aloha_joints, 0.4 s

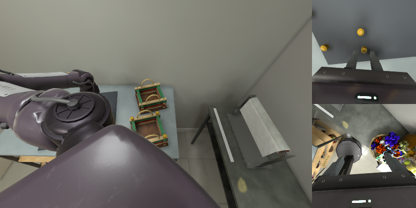R joints 0 138 13 118 -73 47 131, 380 -342 415, 0 0 -100, 0 -100 0, 110. L joints 83 127 -118 105 -56 -4 22, 123 577 58, 0 0 -100, 69 73 0, 32. Torso joints 811. Base. Head 50 52. Camera 101 59 695, 39 47 -79, 77 -64 0
[1.455, 2.209, -2.065, 1.826, -0.982, -0.071, 0.391, 0.29, 0.008, 2.406, 0.233, 2.053, -1.274, 0.823, 2.283, 1.00, 0.811, 0.000, 0.000, 0.000, 0.874, 0.906]

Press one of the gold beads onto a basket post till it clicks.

[1.519, 2.148, -2.208, 1.760, -0.893, -0.089, 0.384, 0.29, 0.009, 2.406, 0.231, 2.053, -1.273, 0.824, 2.283, 1.00, 0.811, 0.000, 0.000, 0.000, 0.872, 0.906]
